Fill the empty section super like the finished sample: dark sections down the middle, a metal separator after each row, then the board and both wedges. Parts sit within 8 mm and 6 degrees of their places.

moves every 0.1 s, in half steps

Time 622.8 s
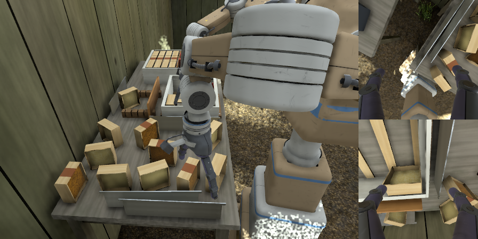C536 R493642496469595502481496402121t500431646i500568647e559549515 L506615348500600500449500586126t500575646i500426647e524523302

R565498414496520484500
R566496416495520482500e476496465
R566498416495520482500
R564498417496520484500
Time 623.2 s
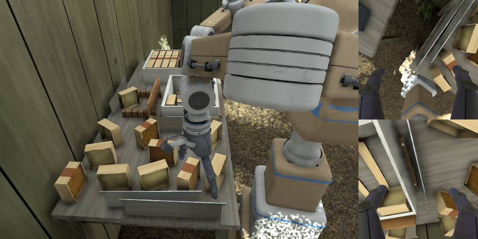C536 R508642476481598503464496407121t500431646i500568647e556549509 L506615348500600500449500586126t500575646i500426647e524523302

R565498414496520484500
R565498414496522484500
R562498418496520484500e476498447
R565502419495520482500e476492443
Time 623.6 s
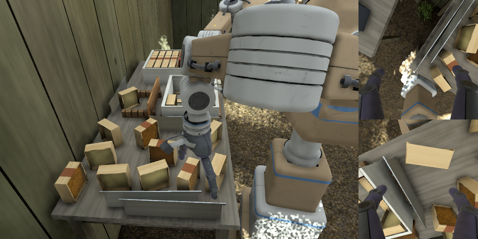C536 R520642460491600502452498412121t500431646i500568647e551550499 L506615348500600500449500586126t500575646i500426647e524523302

R561508424494520485500e479494445
R545526444496514489500e488510457
R526542472499508494500e494528469
R513532491
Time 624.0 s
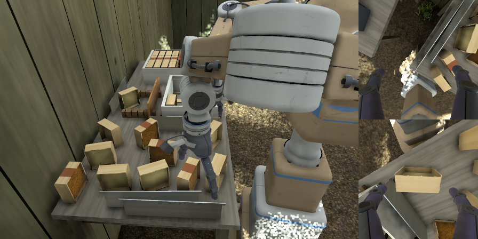C536 R530648447500600501442501418121t500431646i500568647e548552490 L506615348500600500449500586126t500575646i500426647e524522303

hold
R503498501
hold
R503500501
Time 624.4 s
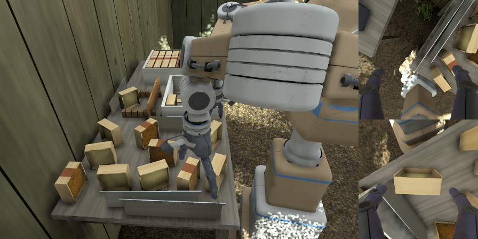C536 R530649447500600501442500418121t500431646i500568647e548553490 L506615348500600500449500586126t500575646i500426647e524522302

R501518502497500499500
R500538504
R500542504
R501534502
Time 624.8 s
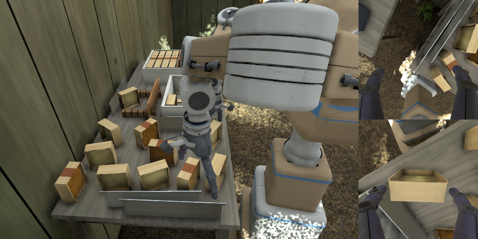C536 R529656447501600500442500418121t500431646i500568647e549558489 L506615348500600500449500586126t500575646i500426647e524522303

R501516502
hold
hold
Rt500507500i500495500
Rt500513500i500489500
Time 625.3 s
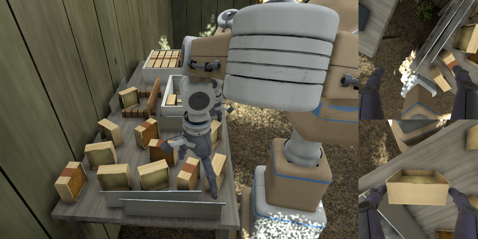C536 R529658448500600500442500418115t500434646i500566647e549560489 L506615348500600500449500586126t500575646i500426647e524522302

Ri500489500
Rt500508500i500490500
Rt500497501i500497501
Rt500502502i500488502
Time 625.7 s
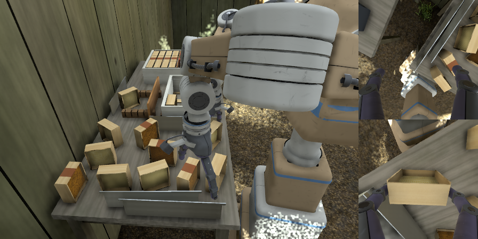C536 R529658448500600500442500418106t500438646i500561647e549560489 L506615348500600500449500586126t500575646i500426647e524522302

Rt500509502i500480502
Rt500513502
R503494501t500517501i500479501
R503470501
R503440501
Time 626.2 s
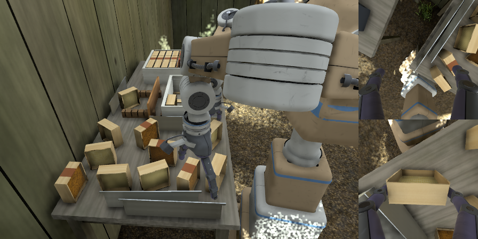C536 R529656447500600500442500418102t500440647i500559647e549558489 L506615348500600500449500586126t500575646i500426647e524522302

R505412502t500515501i500478501
R504394503e495426512
R504388503e498400505
R504388503e505390502
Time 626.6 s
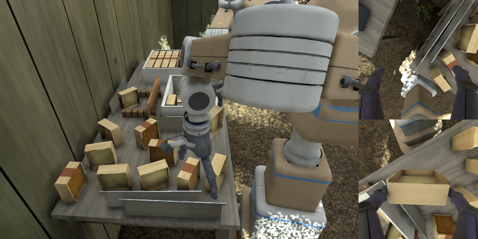C536 R529635448500600499442499418102t500440647i500559647e548542492 L506615348500600500449500586126t500575646i500426647e524523302

R504412503e509418500
R503436501e509450500
R503462501
hold
